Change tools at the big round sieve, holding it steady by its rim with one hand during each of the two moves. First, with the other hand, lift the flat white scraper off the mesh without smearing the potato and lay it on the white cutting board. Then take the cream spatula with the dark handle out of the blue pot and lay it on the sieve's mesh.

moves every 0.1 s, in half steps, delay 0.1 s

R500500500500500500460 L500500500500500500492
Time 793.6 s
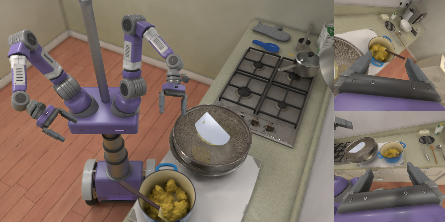C547 R399754461583549473468502405094e339704548 L507751482496556417408465482094e461704586

R510504505500496500460 L502504503503500501500
R527510514498492501460 L508512509505500501500
R548520525498484501500 L516520514510502501500
R569528535498478501500 L521528520514502501500
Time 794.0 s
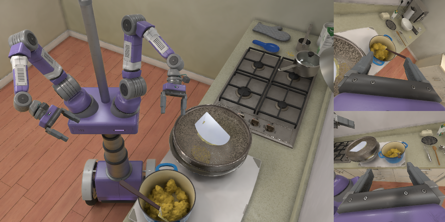C547 R404757464584549478474501403081e340703546 L508753484495559419408466481086e461704584

R582534542496474500465 L527534526519502500500
R588536545496470500500 L530540531522502498500
R590536548496468500500 L533544534525502499500
R590536548496468500500 L533544534526502500500
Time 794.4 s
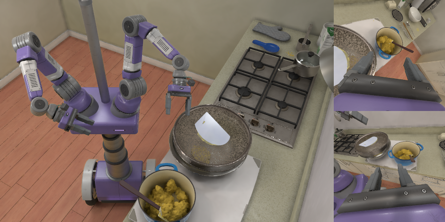C547 R423764474587549495495498400046e348701539 L515762490494571430408469477086e463702579

R590536548497468502500 L533544534524502502500
R588536547497470502500 L533544534523504500500
R587536547496470500500 L533544534525504499500
R588538547496468500500 L534542536526502500500
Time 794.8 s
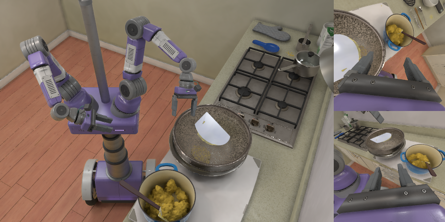C547 R442772484585550514519495402046e361701530 L522771498492583444407474474086e468700572

R586538546496468500500e577510460 L533542534526502500500
R586538546496470500500 L533544534524502502500
R588536547496470500500 L534542536524502502500
R585536547496468500500 L534542536525502499500
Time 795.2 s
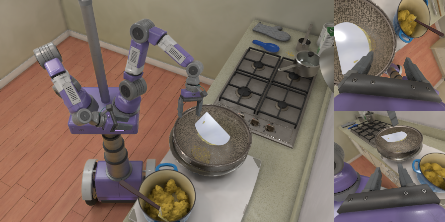C547 R462780494580551532542492409046e377704521 L529781505491591461407478471086e474700565

R584536545497470502500 L533542534525502499500
R584538545497470502500 L533542534526504500500
R586536546496470500500 L534540536524504502500
R586536546496470500500e586542487 L535542537523502500500
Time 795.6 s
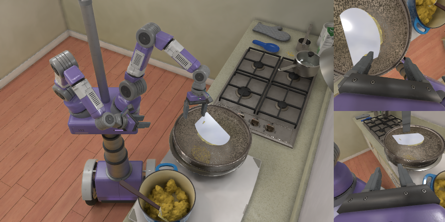C547 R478788503571553546559490420046e390709516 L535789512490597477406483470086e480701559

R584538545496470500500e586546492 L532542537525502499500
R584538545496470500500e586552495 L532540537525502499500
R584536545496472500500 L534540536526502500500
R584538545496472500500 L535540537526502500500
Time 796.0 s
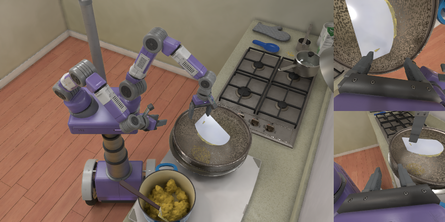C547 R499797514556556561578488438046e414723514 L543799521490599497406489469086e490705551

R573538540498474501500 L534540536523504500500
R561536531498478501500 L533538534523504500500
R540534520497486499500 L528532530521502499500
R521536511497492499500 L523526526516502500500
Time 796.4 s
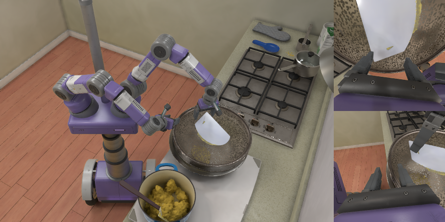C547 R511804521546557568587488452046e425735514 L549806528489599513405494469086e496708546

R507534503 L517520520513502499500
R502532499 L511514514509500499500
R499522498 L506508506504500500500
hold
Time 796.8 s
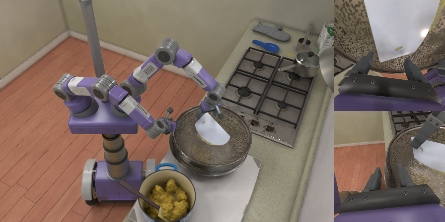C547 R513811522544558569588488454046e429741513 L553810532490597521405497469086e501712543

R500500500 L500500500
hold
R500500500500500500464
L500502500
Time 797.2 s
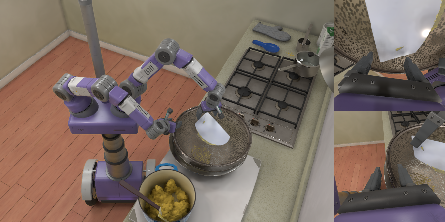C547 R513812522544558569588488454046e430741513 L553810532490597522405497470086e501712542

L497506499
R501500502 L497508499
L496508498
L499506498
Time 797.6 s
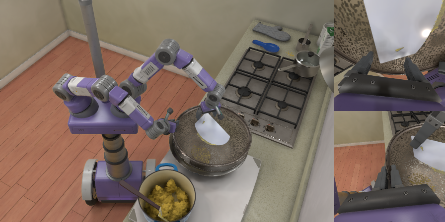C547 R513812522544558569588488454015e430741513 L553811532490597522405497470086e501712542

hold
R502500499500502500495 L500500500
hold
hold
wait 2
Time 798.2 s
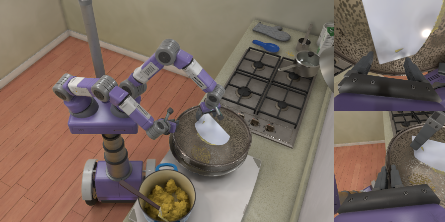C547 R513812522543558569588488455014e430742513 L552812531490597522405497470086e501712542

hold
L498506501502500499500
L499512503
L499516503501500497500
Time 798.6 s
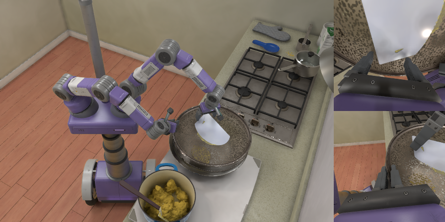C547 R513812522543558569588488455014e430742513 L552813531490597522405497470086e501712542

L501514502502500496500
L500516500
L499520503502500496500
hold
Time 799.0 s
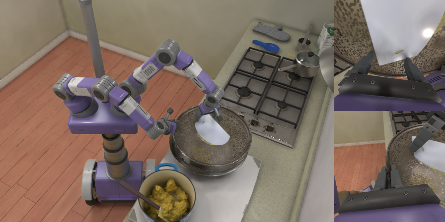C547 R513812522544558569588488455014e430742513 L552814532491597522405499470086e502712541

L499520503
hold
hold
L499520503505500497491
hold
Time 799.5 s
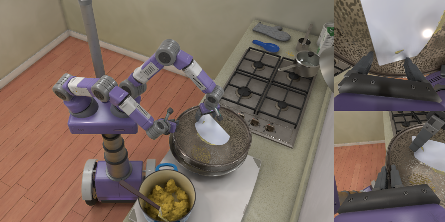C547 R513812522544558569588488455014e430742513 L552814532491597522405498470086e502713541

hold
L501520502
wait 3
L501520502504500495505
hold
hold
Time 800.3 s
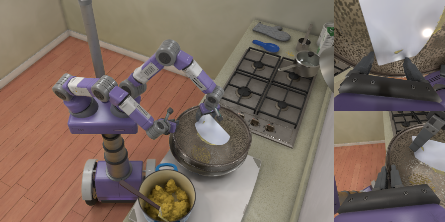C547 R513812522543558569588488455014e430742513 L552814532490597523405497470082e502713541

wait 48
L502518503501500495500
L501516502
L501514502502500492500
L501512502500500488500
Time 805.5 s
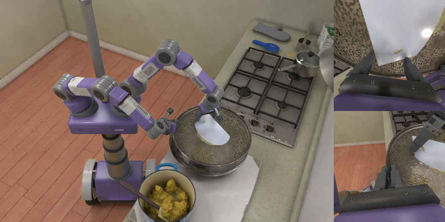C547 R513812522543558569588488455014e430742513 L552814532491597522405498470082e502713541

L501512502498498485500
L503510501496498486500
L503510501495500484500
L503510501493500481500
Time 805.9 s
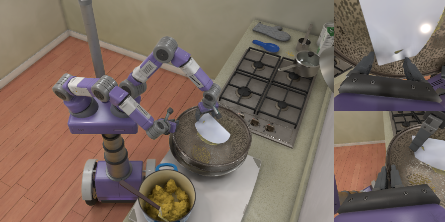C547 R513812522543558569588488455014e430742513 L552813532498599516405503469081e498710545

L503510501492500479500
L503510501490498480500
L503510501491498482500
L504510500494498483500
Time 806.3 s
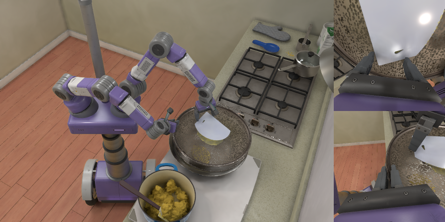C547 R513812522543558569588488455014e430742513 L552813532509599508406511468081e493706549

L504510500496500486500
hold
hold
R501500497500502500540
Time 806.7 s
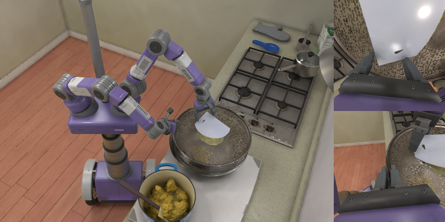C547 R513812522543558569588488455014e430742513 L552812532514599505406514468081e491705551

R501500497500504500540
R501500497502504499540
R501500497502502499540
R502502499500502500540
R504502500500502500532
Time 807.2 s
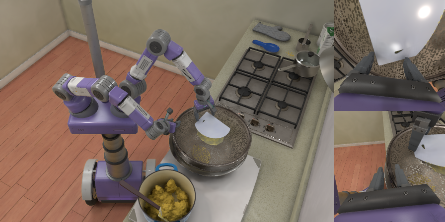C547 R513811522544557569588488454040e430742513 L552812532514599505406515468081e491706551

hold
hold
hold
hold
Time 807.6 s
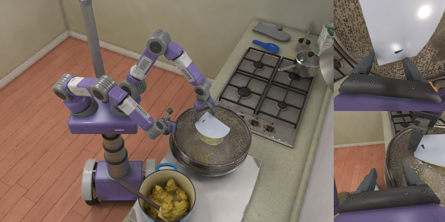C547 R513811522545557569588488453072e429742513 L552812532514599505406514468081e491706551

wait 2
R502500499497500499500
R503492498495500496500
R503482498490502492500
R505470497483504484500
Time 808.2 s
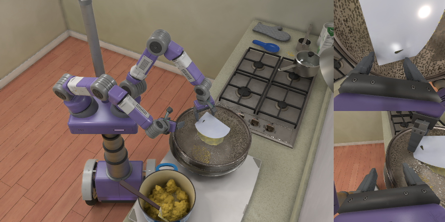C547 R513810522546558567587484453072e429740513 L552812532514599505406514468081e491706551

R509462495479506478500e475448520
R514470484476506477500
R524482474475506475500
R531490470474506473500
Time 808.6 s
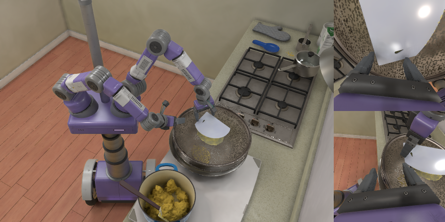C547 R516803519560559554580460455072e424730517 L552812532514599504406514468081e491705551

R533492466474508473500
R533494466475508475500
R535494465475506475500
R536494466474506473500
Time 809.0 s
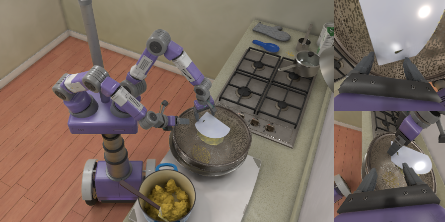C547 R522801513572556541569440460072e422729515 L552812532514599504406515468081e491705551

R534496467474508473500
R533500470475508475500
R533500470473506474500
R534500472473506474500e496526470
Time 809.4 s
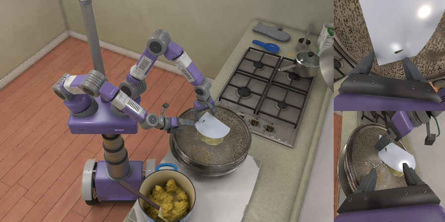C547 R529801506584547527554421470072e420732510 L552812532514599504406514468081e491705551

R534502475474506473500e499530472
R532502476474506473500
R532502476474506473500
R534502475474508473500
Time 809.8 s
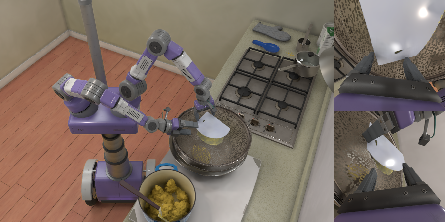C547 R536801501593534515536408484072e420738504 L552812532514599504406514468081e491705551

R533502477475508475500
R532502480479506480500
R534504486484504486500
R537506491490502492500
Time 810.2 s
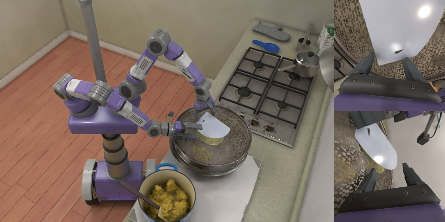C547 R542801496598520506520402499072e426744506 L552812532514599504406514468081e491705551

R541506498
R540506501
R538504500
R534502502
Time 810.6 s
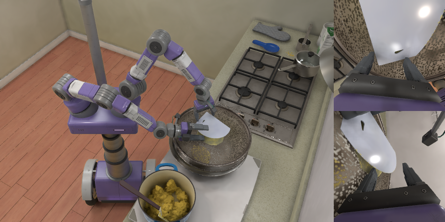C547 R551802496598518506517402501072e432753509 L552812532514599504406514468081e491705551

R529502501
R518502498 L503504501503500501500
R506502499 L501496502503500505500
L500490500
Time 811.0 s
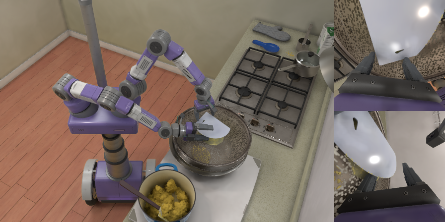C547 R556803496598518506518402501072e434756510 L552812532512599505406513468077e492706550

L500486500
L501484502
L507484500
L523480503495500496500
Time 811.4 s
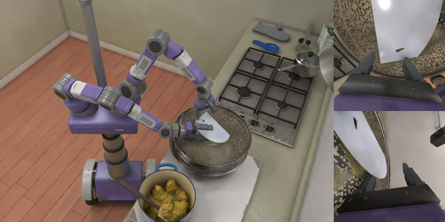C547 R555802496598518506518402501072e434756510 L552809532511599506406513468077e491705551

L535478504489498493500
R500500500 L544484506480494491500
L548492506472490489500
L550496505468488487500
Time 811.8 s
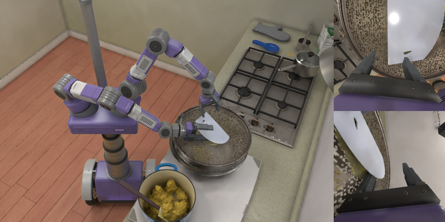C547 R555802496598518506518402501072e434756510 L560805533517598495408514464077e490705552

L551496504468488487500
L549494503468490487500
L550492505468490487500
L551492504468488487500
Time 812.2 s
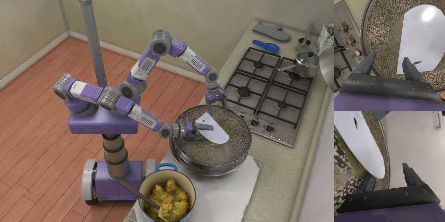C547 R555802496598518506518402501072e434756510 L572804534529592472413512452077e494707552

L550492502468488487500
L550492502468490487500
L550490505467490485500
L551490506467488485500
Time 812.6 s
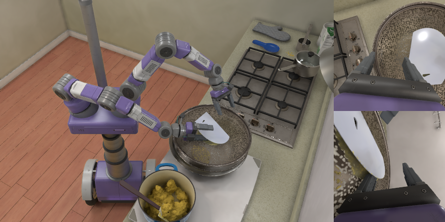C547 R555802496598518506518402501072e434756510 L583802535540580454419508443077e500711551

L553490505468488487500
L550492505471490487500
L545494505473490486500
L534510505478492490500
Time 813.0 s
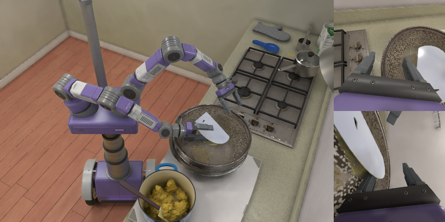C547 R555802496598518506518402501072e434756510 L592801536550566444423503436077e506715551

L524526504484494493500
L513536502
L504538500
L500534500
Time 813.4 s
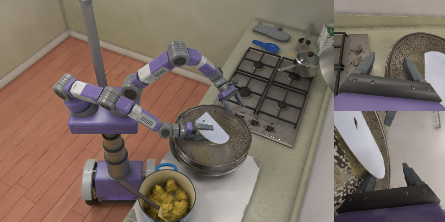C547 R556802496598518506518402501072e434756510 L597807537555558439426500433077e515722550

L498530501
L498518501
L500506500
hold
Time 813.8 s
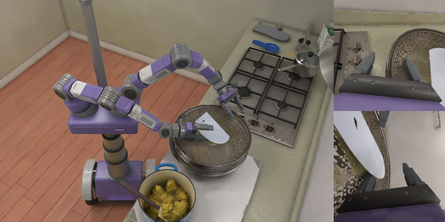C547 R555802496598518505518402501072e434756510 L597811537555558440426500433077e517725550

hold
L500500500499500498460
L500500500499500498460
L499500498500500500460
L499500498500500500460
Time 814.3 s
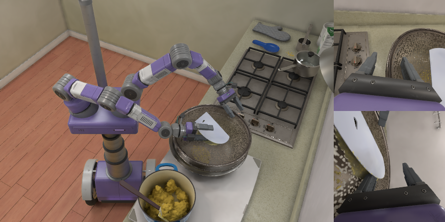C547 R555802496598518505518402501072e434756510 L597811537555557439426500433053e517725550

L500500500500500500460
L500500500500500500471
hold
L500500500
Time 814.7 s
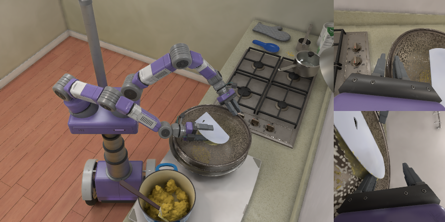C547 R555802496598518505518402501072e434756510 L597811537555557439426500433017e517725550

hold
hold
L500500500500500500497
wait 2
R501500502500500500460
R504500502500500500460
R505498504500500500460
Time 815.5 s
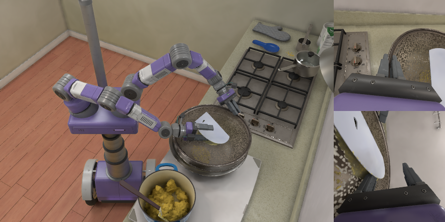C547 R556802496598518505518402501072e434756510 L597811537555557440426500433011e516724550

R505498504
R507498503
R507500503500500500460
R505500504500500500460
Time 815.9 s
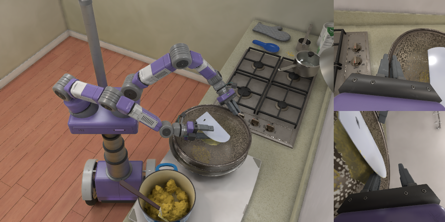C547 R557802497598518505517402501043e435757511 L597811537555557440426500433011e516724550

R502498503500500500464
R500492500
R500490500
R500492500
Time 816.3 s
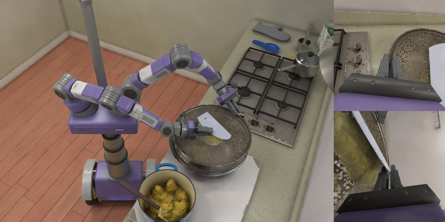C547 R557801497598518505517402501007e435756511 L597811537555557440426500433011e516724550

hold
hold
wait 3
R486494492501504506500
R466486483503506512500
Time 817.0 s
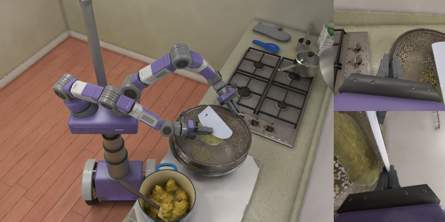C547 R557800497598518505518402501006e435756511 L597811537555557440426500433011e516724550

R446476472503510520500
R431472465502512527500
R422466461503514531500
R419468460505514532500e421442459
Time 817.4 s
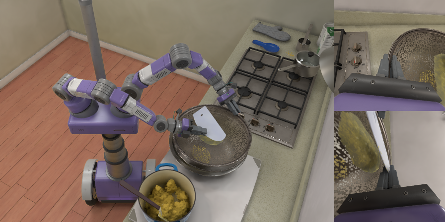C547 R547796492595531499531405498006e427742510 L597811537555557440426500433011e516724550

R426472463503514528500
R436472464501514525500
R435470467503512524500
R424468464505512527500
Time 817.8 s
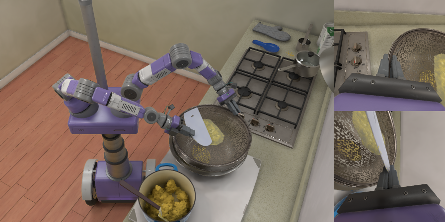C547 R529789483584552489552415491006e407735496 L597811537555557440426500433011e516724550

R413470464504514530500
R402482471502516527500
R398498478501518521500e440444520
R399522492500520512500
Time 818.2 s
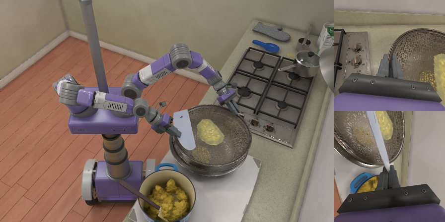C547 R509784476571568482566427483006e393727495 L597811537555557440426500433011e516725550

R410536503499518503500
R434538510498512497500
R452534510499508494500
R460532511500508496500e493476527
